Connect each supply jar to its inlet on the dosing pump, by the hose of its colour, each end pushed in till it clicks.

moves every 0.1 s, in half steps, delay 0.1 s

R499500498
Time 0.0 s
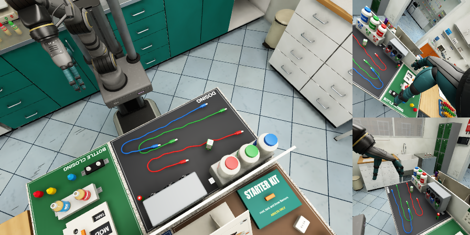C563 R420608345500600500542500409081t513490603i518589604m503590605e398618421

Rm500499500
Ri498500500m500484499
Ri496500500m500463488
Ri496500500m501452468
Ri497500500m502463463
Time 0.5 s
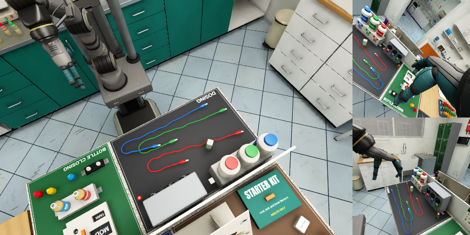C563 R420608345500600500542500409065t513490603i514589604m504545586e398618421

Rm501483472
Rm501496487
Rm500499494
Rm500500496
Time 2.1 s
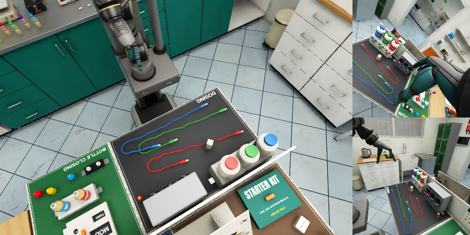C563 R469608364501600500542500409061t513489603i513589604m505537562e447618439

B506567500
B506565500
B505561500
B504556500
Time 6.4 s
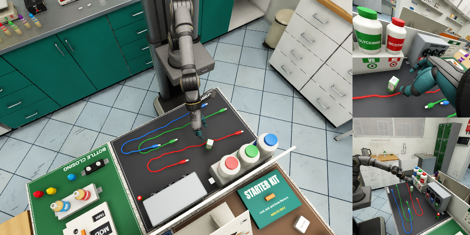C563 R518689327539591487469500405028t513511604i513568605m505537563e499625433

R499514492
hold
hold
hold
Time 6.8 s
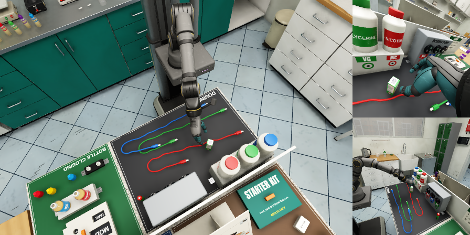C563 R518692326540591486467500406028t513511604i513568605m505537563e499626432

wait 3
R519516493500502500500
R535532486
R546554485
R541564484499502498500
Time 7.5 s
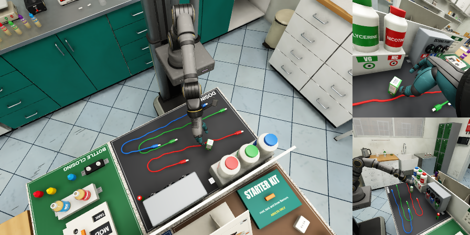C563 R521695324539591486467500406028t513511604i513568605m505537563e502628429

R530562489
R517554494
R506536498
hold
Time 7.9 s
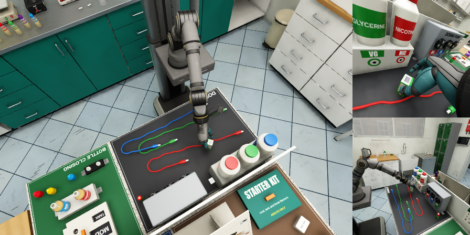C563 R526704323540590485466500406028t513511604i513568605m505537563e504631425

hold
R500502500
R500500500
hold
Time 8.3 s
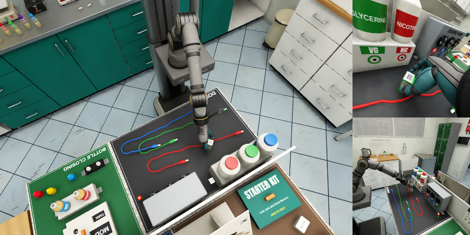C563 R526706323540590485466500406028t513511604i513568605m505537563e504631425

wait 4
R498498501
hold
hold
R500500500
hold
hold
Rt500506500i500495500
hold
hold
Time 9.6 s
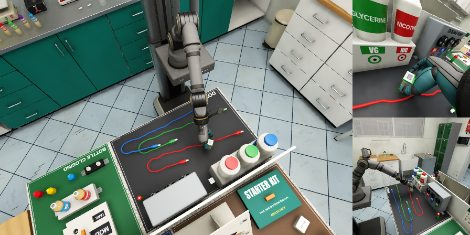C563 R526706323540590485466500406023t513515604i513564605m505537563e504631425

Rt500504500i500496500
Rt500504500
Ri500496500
Rt500504500
Rt500504500i500497500
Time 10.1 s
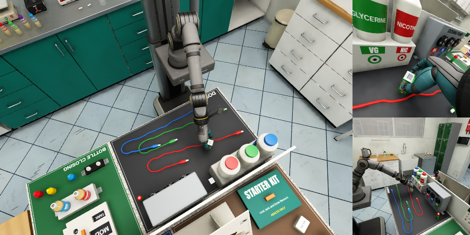C563 R526706323540590485466500406015t513520604i513559605m505537563e504631425

Rt500504500i500497500
Rt500504500
Rt500501500i500499500m500500499
Rt500505498i500496499m500500498
Ri500495499m500500497
Rt500507499i500494499
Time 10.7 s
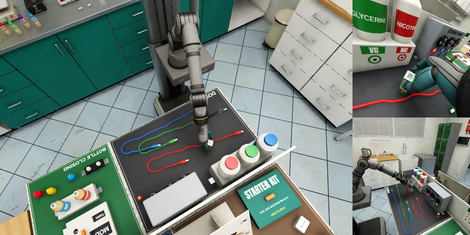C563 R526706323540590485466500406012t513523604i513558605m505537561e504631425

Rt500506499m500500497
Ri501494499
Rm500500497
hold
hold
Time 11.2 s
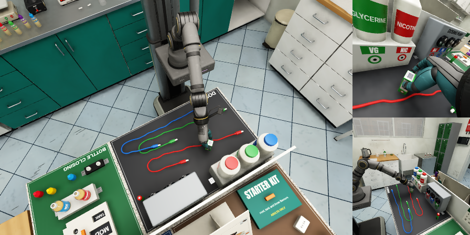C563 R526706323540590485466500406011t513523604i513558605m505537558e504631425

R500482500m500500497
R499464503
R501442515500502500500
R506432532500504500500
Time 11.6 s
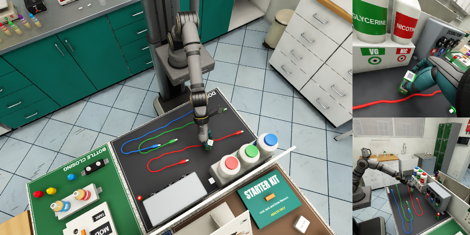C563 R526703323540590485466500406011t513523604i513558605m505537555e504629427

R513440561500512500500
R519458587501522502500
R522476607501534502500
R523488615502542499500e514466602
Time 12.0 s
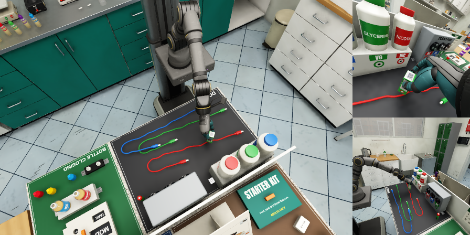C563 R528694333538591482459500409011t513523604i513558605m505537554e508623440

R524494617502546499500e495472594
R520498614500548500500
R522500612498550501500
R521500610498552501500
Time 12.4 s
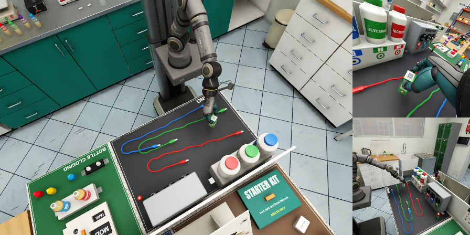C563 R532693352534591475438501421011t513523604i513558605m505537554e505619454

R521498610498552501500
R523498611498550501500
R525496615498548501500
R524498617498544501500
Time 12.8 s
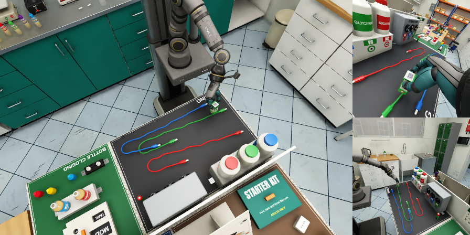C563 R535693369526591466419501442011t513523604i513558605m505537554e498618457

R524508617501536502500
R522520612501528502500
R519542587501518502500
R512558560
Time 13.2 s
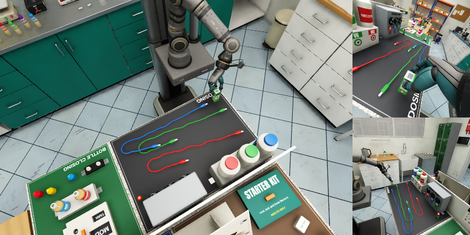C563 R539695387518590461409500458011t513523604i513558605m505537554e497618459

R506562532
R501554515
R500534504
hold
